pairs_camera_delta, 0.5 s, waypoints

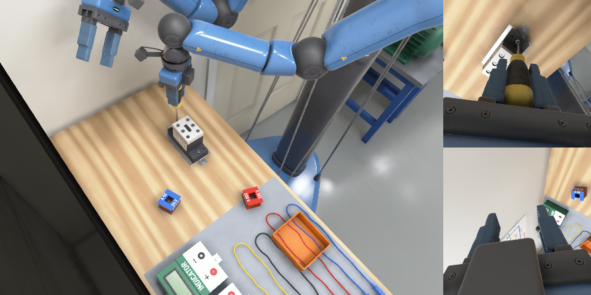R -271 -193 720, -29 94 16, 42 -3 91, 56. L -127 -143 935, -10 53 84, 36 -77 53, 30. Base. Camera 911, 9 -53 -85

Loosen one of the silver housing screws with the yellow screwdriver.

R: position x=+0 y=+1 z=+0 rotation rx=+0.2 ry=+0.0 rz=+0.3 | L: position x=-1 y=-2 z=-1 rotation rx=-5.4 ry=+30.2 rz=+48.5 grip=-30 | base forward=+0 left=+1 turn_left=+0.0
